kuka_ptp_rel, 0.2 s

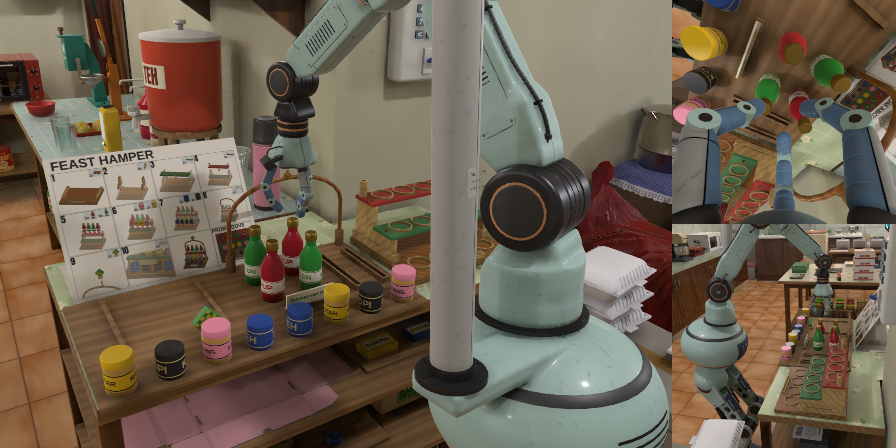R joints -15 21 105 -3 47 18, 454 117 200, 1 -1 -100, 100 -3 1, 41, tips 0 -31 146, 24 14 146, -24 14 146. Torso joints 282. Base. Camera -491 666 634, 75 -52 -40, -56 -83 3

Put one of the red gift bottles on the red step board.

PTP_REL {A1 -4.87, A2 1.17, A3 0.09, A4 -0.93, A5 -1.01, A6 5.53}
GRIP(44.4)
SET_thumb({thumb_x 0.0, thumb_y -2.4, thumb_z 1.2})
SET_index({index_x 7.0, index_y 4.0, index_z 2.0})
SET_middle({middle_x -7.0, middle_y 4.0, middle_z 2.0})
